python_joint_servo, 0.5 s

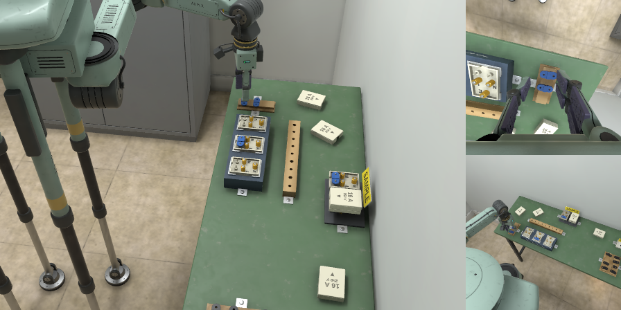R joints -88 99 81 121 -102 -93 -36, 590 186 69, 0 -1 -100, -5 100 -1, 48. Torso joints 611. Base. Camera 502 -1036 993, 3 72 -70, 100 -4 1
arm.servo_j([-1.545, 1.724, 1.422, 2.104, -1.784, -1.615, -0.622])
arm.gripper.move(0.048)
torso.move(0.611)
base.move(0.000, 0.000, 0.000)

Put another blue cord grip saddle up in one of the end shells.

arm.servo_j([-1.555, 1.703, 1.462, 2.100, -1.737, -1.595, -0.601])
